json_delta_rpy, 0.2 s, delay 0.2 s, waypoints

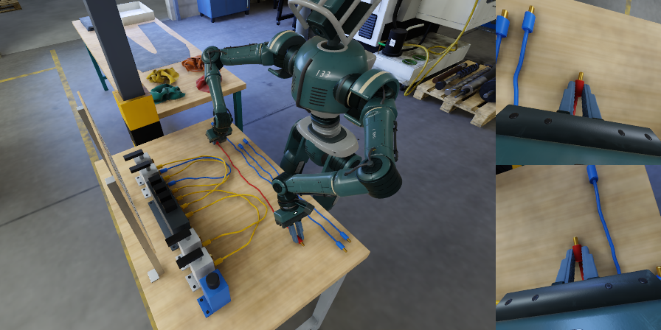R 364 -312 16, -3 -49 -87, -100 3 1, 14. L 386 307 15, 3 50 -87, 100 -4 1, 14. Base. Camera 796 648 870, -38 -60 -70, -83 55 -2

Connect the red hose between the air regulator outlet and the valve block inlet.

{"right": {"position": {"x": 0.4, "y": 2.0, "z": 13.0}, "grip": 0.00}, "left": {"position": {"x": 1.3, "y": -1.0, "z": 13.0}, "rotation": {"roll": 0.4, "pitch": -0.1, "yaw": -0.6}, "grip": 0.00}, "base": {"forward": 0.7, "left": 0.0, "turn_left": 0.0}}
